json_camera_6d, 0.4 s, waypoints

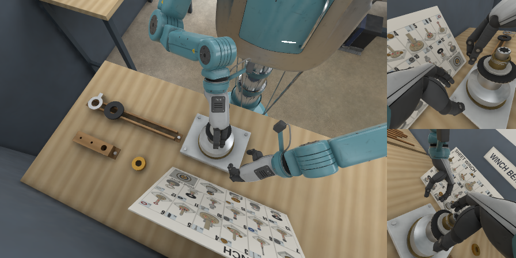R 79 -3 588, 8 38 92, -5 93 -37, 92, tips 15 -7 124, 21 100 126, 4 100 125. L 147 97 604, -11 -12 99, 76 -65 1, 54, tips 15 -12 124, 21 -81 125, 4 -81 126. Base. Camera 725, -4 -36 -93
{"right": {"position": [0.079, -0.003, 0.588], "rotation": [0.996, 0.015, -0.090, -0.048, 0.927, -0.373], "gripper": 0.092, "thumb": [0.015, -0.007, 0.124], "index": [0.021, 0.100, 0.126], "middle": [0.004, 0.100, 0.125]}, "left": {"position": [0.147, 0.097, 0.604], "rotation": [-0.641, -0.750, -0.164, 0.759, -0.651, 0.008], "gripper": 0.054, "thumb": [0.015, -0.012, 0.124], "index": [0.021, -0.081, 0.125], "middle": [0.004, -0.081, 0.126]}, "base": [0.000, 0.000, 0.000]}

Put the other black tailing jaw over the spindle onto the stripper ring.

{"right": {"position": [0.068, -0.016, 0.555], "rotation": [0.996, 0.015, -0.089, -0.048, 0.927, -0.373], "gripper": 0.092, "thumb": [0.015, -0.007, 0.124], "index": [0.021, 0.100, 0.126], "middle": [0.004, 0.100, 0.125]}, "left": {"position": [0.147, 0.097, 0.604], "rotation": [-0.641, -0.750, -0.164, 0.759, -0.651, 0.008], "gripper": 0.055, "thumb": [0.016, -0.012, 0.124], "index": [0.021, -0.082, 0.125], "middle": [0.005, -0.081, 0.126]}, "base": [0.000, 0.000, 0.000]}
